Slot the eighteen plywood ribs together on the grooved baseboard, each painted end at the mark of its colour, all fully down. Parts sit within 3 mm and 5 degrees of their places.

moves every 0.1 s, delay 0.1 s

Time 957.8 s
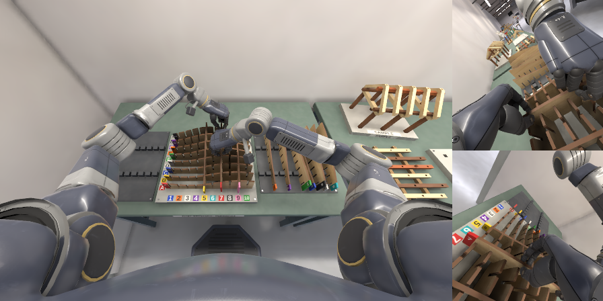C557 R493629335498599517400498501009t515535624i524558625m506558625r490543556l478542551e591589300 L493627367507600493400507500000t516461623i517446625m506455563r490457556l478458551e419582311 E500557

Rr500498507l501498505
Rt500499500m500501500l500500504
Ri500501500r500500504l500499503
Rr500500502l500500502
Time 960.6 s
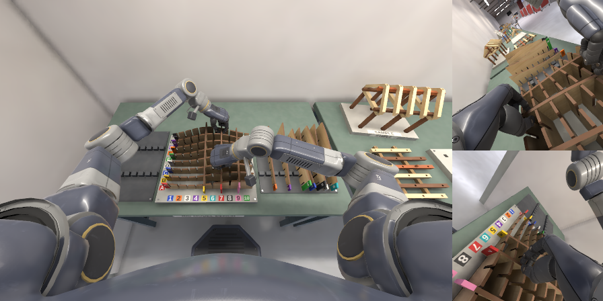C557 R494632321500598521400500500000t515539624i524554625m506555625r490540563l479539557e594591295 L493633367506600492400506501000t516464623i516442625m506455563r490457556l478458551e420583311 E500557

R500498499r500500502l500500501 Lt499502501i499498501m500503504r500503503l501503503
Rr500500502 Lm500501507r500502506l501502505
Rr500501501
Lt500501500m500500504r500501503l501500503
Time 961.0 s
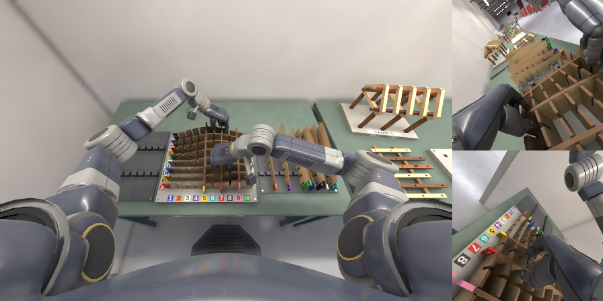C557 R494631321500598521400500500016t515531624i524562625m506563625r490539565l479539559e594590296 L493633367506600492400506501002t515466624i516439626m506457566r490460559l478461553e420583311 E500557

Lm500501503r500500502l500500502
R501498499 L500497498t500503500i500498500m500501503r500500502
R506489500 L500486498m500500502r500500502l500500502
R514480501499500500500 L500474499m500500502r500500502
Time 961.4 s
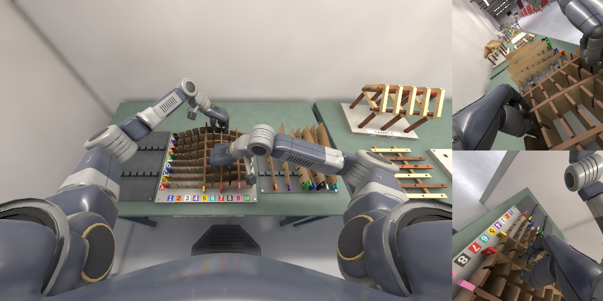C557 R494630321500598521400500500016t515531624i524562625m506563625r490540566l479539559e595590296 L493633367506600492400506501004t515467624i516439626m506457571r490460563l478461557e420583311 E500557

R529483503497500500500 L500465499m500499502r500500502l501500502
R543492505496500500500 L501460498t500501500e496480506
R550497507496500500500 L503459497r500500501e497477507
R551499507496500500500 L507462494500500501500t500502500i499499500
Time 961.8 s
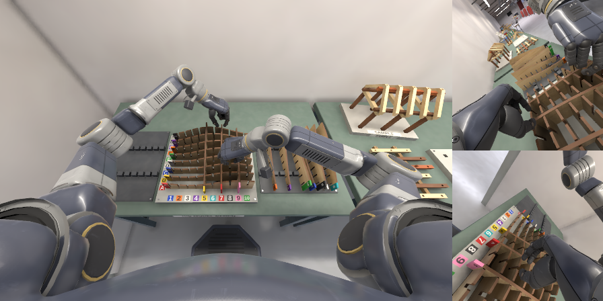C557 R506624323500598518400500500016t515531624i524562625m506563625r490540566l479539559e603587289 L493619367506600493400506501007t515469624i516437626m506457574r490460565l479461559e418577313 E500557

R551500507496500500500e521494469 L516473486501500502500
R550500507495500500500e518493472 L525485480502500503500i499498500
R550500507495500499500e514494476 L526494480502499504500i500499500
R550500507496500499500e511495479 L522498482501499503500
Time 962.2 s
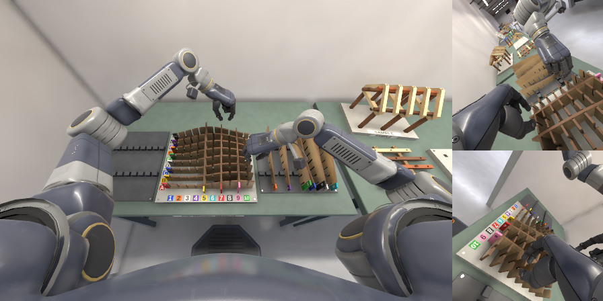C557 R528624326499599512400499500016t515531624i524562625m506563625r490540566l479539559e613585275 L499607362503600494400503501009t515471624i515436626m506456574r490460566l479461559e418570315 E500557

R550500508496500500500e509495482 L513499489
R549500507495500500500e507494487
R549499507495500499500e506492491 L499500499
R549499507496500499500e505492494
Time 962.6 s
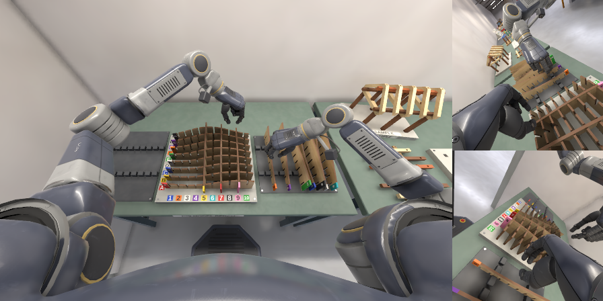C557 R550624329499600505400499500016t515531624i524562625m506563625r490540566l479539559e617582266 L505606357500600495400500500010t515471624i515436626m506456574r490460566l479461559e419569316 E500557

R549500507496500499500e504492498
R549501507496500499500e503491502
R546508506496500499500e501495504
R539517505497500500500e498501506
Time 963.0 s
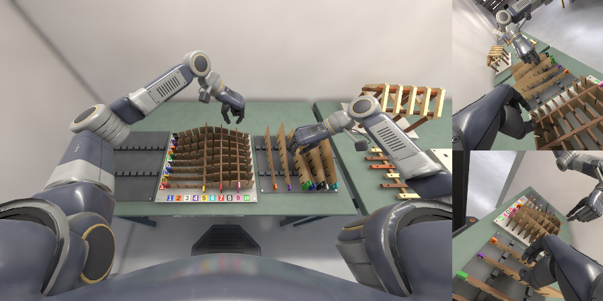C557 R572624333500600499400500500016t515531624i524562625m506563625r490540566l479539559e619579264 L505606357501600495400501500010t515471624i515436626m506456574r490460566l479461559e420569316 E500557

R523523503498500500500e496506506
R508524501e496507505
R501515499
R499504499
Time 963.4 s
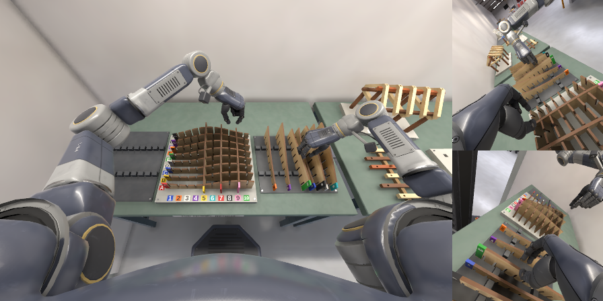C557 R584635334499600495400499500016t515531624i524562625m506563625r490540566l479539559e618581265 L505606357500600495400500500010t515471624i515436626m506456574r490460566l479461559e419569316 E500557

hold
hold
hold
hold
hold
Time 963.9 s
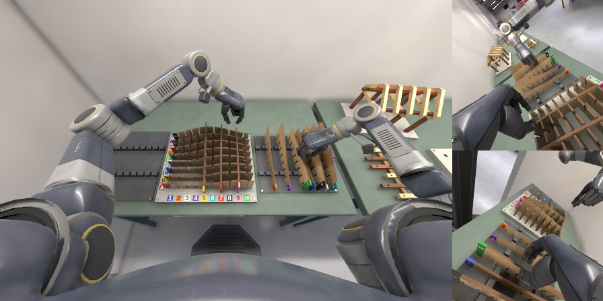C557 R584635334499600495400499500016t515531624i524562625m506563625r490540566l479539559e618581265 L505606357501600495400500500010t515471624i515436626m506456574r490460566l479461559e419569316 E500557

R498499499 L498499499
hold
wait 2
R498507500500499499500
R498515500
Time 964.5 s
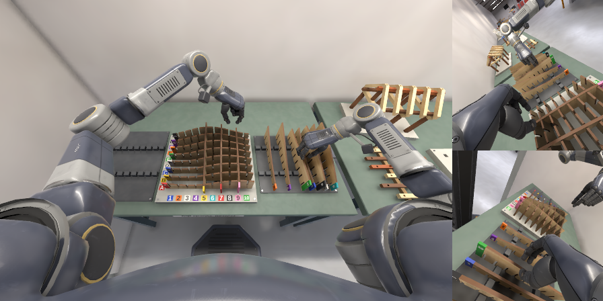C557 R584635334500600495400500500016t515531624i524562625m506563625r490540566l479539559e618581265 L505606357501600495400501500010t515471624i515436626m506456574r490460566l479461559e419569316 E500557

R498517500
R499514499
R499508498
hold
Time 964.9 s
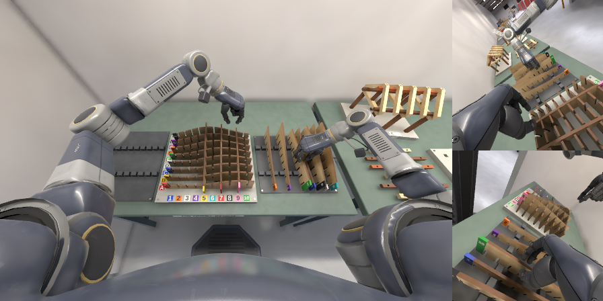C557 R583642335500600495400500499016t515531624i524562625m506563625r490540566l479539559e616585265 L505606357501600495400500500010t515471624i515436626m506456574r490460566l479461559e419569316 E500557

hold
R499499499t500504500i500496500m500496500
Rt500505500i500495500m500495500
Ri500495500m500495500
Rt500504500i500495500m500495500
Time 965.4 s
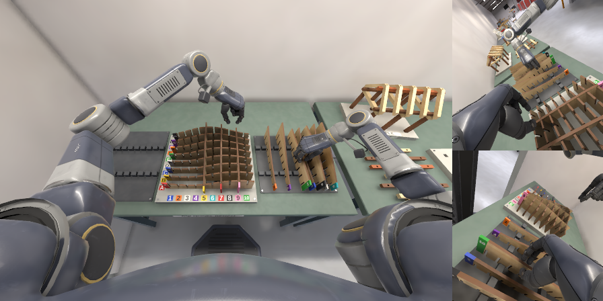C557 R583642335500600495400500500011t515534624i524559626m506560625r490540566l479539559e616585265 L505606357501600495400501500010t515471624i515436626m506456574r490460566l479461559e419569316 E500557

Rt500504500i500495500m500495500
Rt499504500i500494500m500495500
Rt500501499i500498499m500499499
Rt501509497i499496498m500497498r500500499l500500499
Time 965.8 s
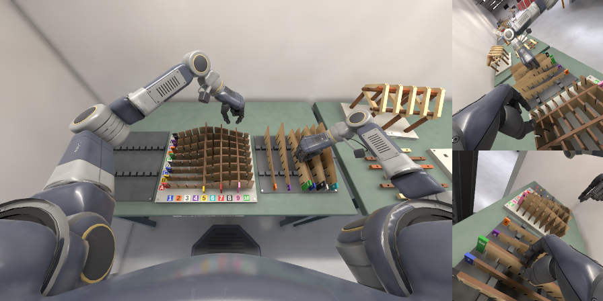C557 R583642335500600495400500500003t515536625i524554626m506554626r490540566l479539559e616585265 L505606357501600495400501500010t515471624i515436626m506456574r490460566l479461559e419569316 E500557

Rt502517493i498494496m500494496r500500497l501500497
Rt502521492i498491496m499491496
Rr500500497
Rt502518493m499491496r500500497l501500498
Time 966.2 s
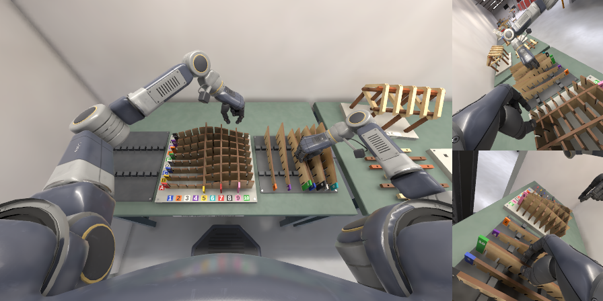C557 R583642335500600495400500500001t515538624i524554625m506554625r491540563l479539557e616585265 L505606357501600495400500500010t515471624i515436626m506456574r490460566l479461559e419569316 E500557

Ri497490496l501500498
Rr499500497l500500498
Rr499500497l500500498
R499497499
R499489499r500501498l500501498
